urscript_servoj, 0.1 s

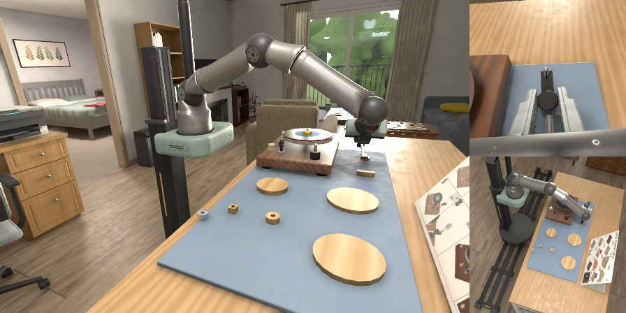R joints 18 63 15 62 41 76 59, 690 55 90, -5 82 -57, 100 6 0, 23. Torso joints 527. Base. Camera 668 -894 343, -42 84 -33, 90 43 -4
servoj([0.3221, 1.1056, 0.2631, 1.0803, 0.7212, 1.3259, 1.0247])
rq_move(202)
set_torso([0.527])
set_base([0.000, 0.000, 0.0000])

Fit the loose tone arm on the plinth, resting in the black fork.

servoj([0.3831, 0.9757, 0.2750, 1.2968, 0.8070, 1.1760, 1.0179])
rq_move(255)
